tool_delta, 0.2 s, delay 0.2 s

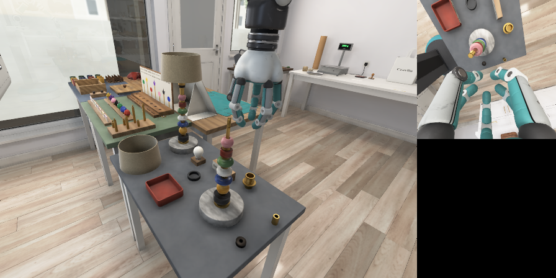R 106 175 433, -1 100 0, 80 1 -60, 35, tips 0 -25 147, 24 -8 147, 15 21 147, -15 21 147, -25 -8 147. Base. Camera 528, 2 48 88, 100 -4 0

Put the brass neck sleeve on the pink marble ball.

R524549599500500508494t500502500i498501500m498498500r501498500l503501500 B500500500
